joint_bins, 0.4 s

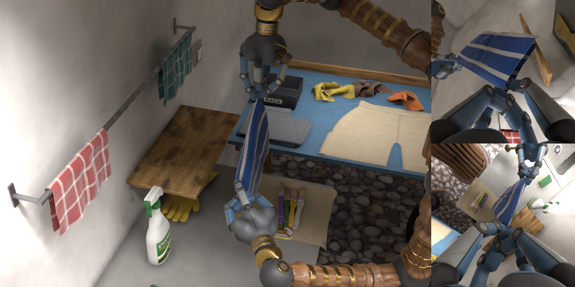R joints 36 102 -68 110 109 -98 79, 582 -55 1434, 2 13 -99, 100 -1 2, 0, tips 0 -3 174, -25 0 111, 8 13 180, 18 0 144. L joints 82 -18 -54 125 85 -86 -48, 587 120 1228, 57 -80 19, -16 -33 -93, 0, tips 0 5 175, -27 0 110, 0 -14 180, 12 0 139. Torso joints 505. Base. Camera 279 1205 2206, 27 -76 -59, -95 -32 -1

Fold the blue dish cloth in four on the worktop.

132 120 127 133 125 132 127 0 128 128 128 128 128 128 128 128 128 128 128 128 128 162 117 137 119 124 139 0 128 128 128 128 128 128 128 128 128 128 128 128 128 128 128 128
